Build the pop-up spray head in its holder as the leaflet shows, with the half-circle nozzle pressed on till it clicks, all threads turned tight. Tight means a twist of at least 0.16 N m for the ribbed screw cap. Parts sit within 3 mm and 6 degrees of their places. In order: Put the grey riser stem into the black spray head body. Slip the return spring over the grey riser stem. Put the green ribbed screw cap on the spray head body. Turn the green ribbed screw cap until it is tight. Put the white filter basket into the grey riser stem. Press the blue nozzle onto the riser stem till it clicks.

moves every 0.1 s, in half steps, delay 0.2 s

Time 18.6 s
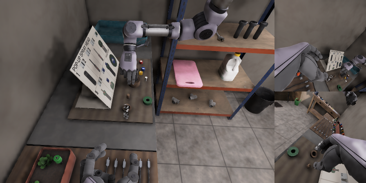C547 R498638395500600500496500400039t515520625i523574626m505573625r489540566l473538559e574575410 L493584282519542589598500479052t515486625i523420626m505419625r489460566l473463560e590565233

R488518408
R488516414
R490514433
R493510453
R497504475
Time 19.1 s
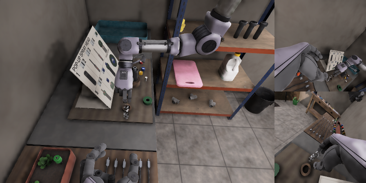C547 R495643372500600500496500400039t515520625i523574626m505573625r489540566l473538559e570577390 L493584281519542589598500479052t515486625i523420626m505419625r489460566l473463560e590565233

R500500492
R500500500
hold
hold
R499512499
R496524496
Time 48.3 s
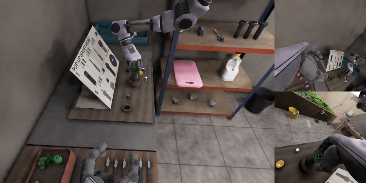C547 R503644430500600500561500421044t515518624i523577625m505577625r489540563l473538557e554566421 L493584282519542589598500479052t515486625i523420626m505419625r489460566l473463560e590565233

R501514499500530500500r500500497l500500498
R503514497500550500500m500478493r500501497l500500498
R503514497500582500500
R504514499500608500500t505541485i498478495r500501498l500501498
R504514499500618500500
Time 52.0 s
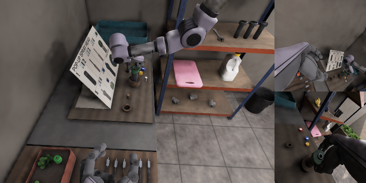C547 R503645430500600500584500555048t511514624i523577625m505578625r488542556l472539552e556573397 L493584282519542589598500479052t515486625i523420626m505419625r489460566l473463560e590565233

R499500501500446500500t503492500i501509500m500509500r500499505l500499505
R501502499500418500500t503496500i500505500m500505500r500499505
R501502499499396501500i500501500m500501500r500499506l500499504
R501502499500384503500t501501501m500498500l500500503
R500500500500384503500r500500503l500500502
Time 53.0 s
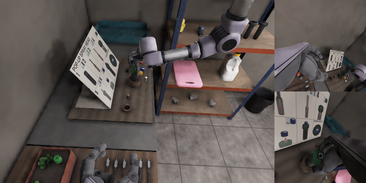C547 R503645430501600500437501578062t515508625i524585625m505585625r489540566l473538560e597577402 L493584281519542589598500479052t515486625i523420626m505419625r489460566l473463560e589565233

R500498500497390503500
R500498500497396503500
R500498500499402501500
R499498501499402501500
R499498501497402500500
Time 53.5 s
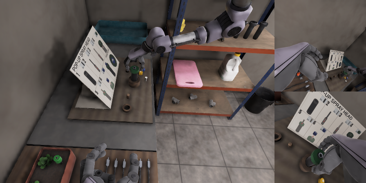C547 R503645430501600501400501491062t515508625i524585625m505585625r489540566l473538560e603570423 L493584282519542589598500479052t515486625i523420626m505419625r489460566l473463560e590565233

R499498501497398500500
R497496500497392500500
R497496500496386499500
R497496500496382499500
R499496499497380500500
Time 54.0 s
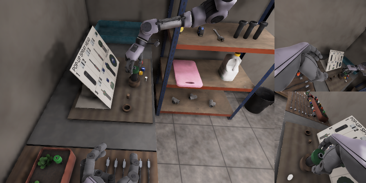C547 R503645430500600501450501413062t515508625i524585625m505585625r489540566l473538560e585564437 L493584282519542589598500479052t515486625i523420626m505419625r489460566l473463560e590565233

R500498497499384499500
R499498499500390497500
R499496499500404497500
R499496499500428497500
R501498499500462497500
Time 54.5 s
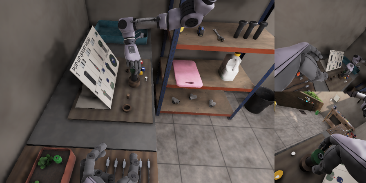C547 R503645430498600500547501412062t515508625i524585625m505585625r489540566l473538560e558566424 L493584282519542589598500479052t515486625i523420626m505419625r489460566l473463560e590565233

R499498499500488497500
hold
hold
Rt500501500i500497500m500498500
Rt500504500i499494500m500495500
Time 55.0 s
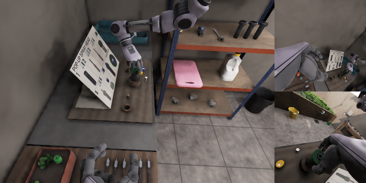C547 R503644430500600500561500421062t515508625i524585625m505585625r489540566l473538560e553566421 L493584282519542589598500479052t515486625i523420626m505419625r489460566l473463560e590565233

Rm500495500
Rt500504500i500495500m500495500
Rt500504500i500495500m500495500
Rt500504500i500495500m500495500
Rt500504500i500495500m500495500
Rt500502500i500499500m500499500
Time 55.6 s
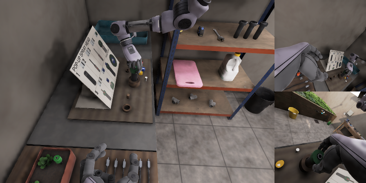C547 R503644430500600500561500421049t515513625i523577625m505577625r489540566l473538560e553566421 L493584282519542589598500479052t515486625i523420626m505419625r489460566l473463560e590565233

Rt501519497i499492499m500492498r500500498l500500498
Rt503535491i499484497m500485495r500500497
R500502500t504542486i498479495m500480493r500500497l500500497
R500510500500504500500r500500497
R500514500500514500500t504542486i498476494m500477492r500500497l500500498
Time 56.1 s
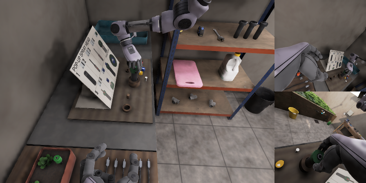C547 R503644430500600500561500421044t515517624i523575625m505575625r489540564l473538558e553565421 L493584282519542589598500479052t515486625i523420626m505419625r489460566l473463560e590565233

R501514499500530500500r500500497l500500498
R503514500500552500500r500500497l500500498
R503514500501582501500
R503514500501606501500t505542485r500501498l500501498
R503514500500618500500
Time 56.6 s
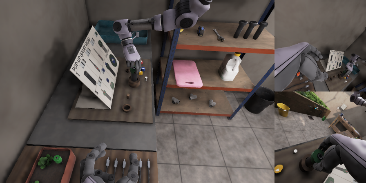C547 R503645430500600500537500407043t514517624i523576625m505575625r489540559l473538554e561566427 L493584282519542589598500479052t515486625i523420626m505419625r489460566l473463560e589565233

R503514500500620500500
R504514499500620500500r500501499l500501498
R504514499500616500500
R504514499500608500500
R504514499501604501500r500501499l500501499
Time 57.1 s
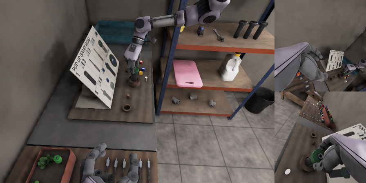C547 R503645430501600500437501423043t515517624i523575625m505575625r488541557l472539552e590565436 L493584282519542589598500479052t515486625i523420626m505419625r489460566l473463560e589565233

R504514499501602501500
R504516499501600501500
R504516499500600500500
R504514499501602499500
R504516499501606499500
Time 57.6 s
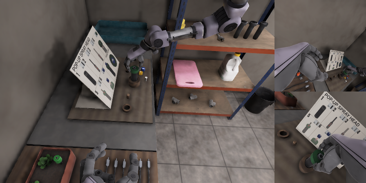C547 R502645430500600499400500504043t515516624i523574625m505574625r488543556l472540551e603571418 L493584282519542589598500479052t515486625i523420626m505419625r489460566l473463560e590565233

R504516499501610499500
R504516499501618499500
R504516499501618499500
R504514499501618499500
R504514499501620496500
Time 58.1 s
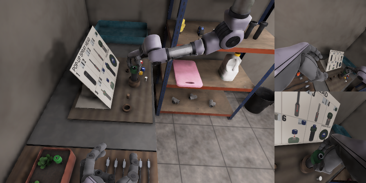C547 R502645430499600499449501586043t513516624i523574625m505574625r488543556l472540550e592577399 L493584282519542589598500479052t515486625i523420626m505419625r489460566l473463560e590565233

R506514497501620496500
R506514497500620497500
R504514496500614497500
R503514497500598497500
R504514496499574499500
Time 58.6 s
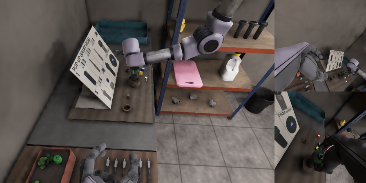C547 R503645431499600500542501591043t512516624i523574625m505574625r488543556l472540550e570577394 L493584282519542589598500479052t515486625i523420626m505419625r489460566l473463560e590565233

R504512496499542499500
hold
R501514496499504499500
hold
hold
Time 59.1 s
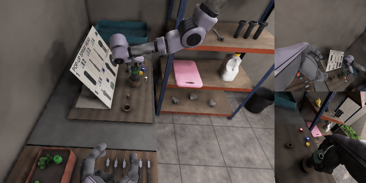C547 R503645431500600501584500555043t512516624i523574625m505574625r488543556l472540550e556573397 L493584282519542589598500479052t515486625i523420626m505419625r489460566l473463560e590565233

R503510497t505532492i499485497m500485496
R503506497t501510499i500495499m500495499
R501502496t500499500i500501500m500499500
R501500496m500500499
R501500499499496501500m500501500
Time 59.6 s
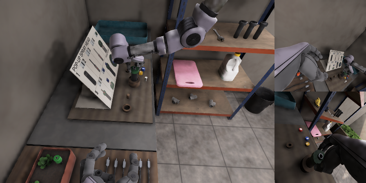C547 R503645431500600500584500554044t512515624i523574625m505575625r488543556l472540550e556573397 L493584282519542589598500479052t515486625i523420626m505419625r489460566l473463560e590565233

R501500499500488500500t500500499i500501500
R500500500500470500500t500498500i500503500m500503500
R499500499500448500500t501494500i501507500m500507500r500499503l500499503
R501502499500420500500t502493500i501510500m500510500r500498506l500499504
R500502500499398501500t502496500i501506500m500506500r500498507l500499504
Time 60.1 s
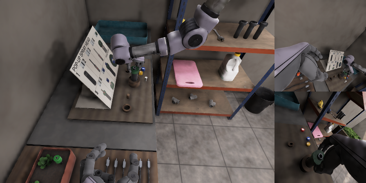C547 R503645431500600500574500567051t512512624i523578625m505579625r488542556l472540551e561574396 L493584282519542589598500479052t515486625i523420626m505419625r489460566l473463560e589565233

R503502500499388501500t502500500i500502500m500502500r500499506l500499504
R501500501501382501500m500499500l500499504
R500500500501384501500r500500502l500499504
R500500500500382503500
R500500500499384504500r500500501
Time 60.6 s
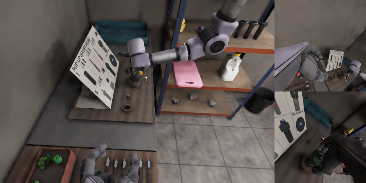C547 R503645430501600500487501599062t515508624i524585625m505586625r489540565l473538558e587578396 L493584281519542589598500479052t515486625i523420626m505419625r489460566l473463560e589565233

R500500500499384504500
R500498500499390501500
R501498501499394501500
R500498500497396503500
R501498501497400503500
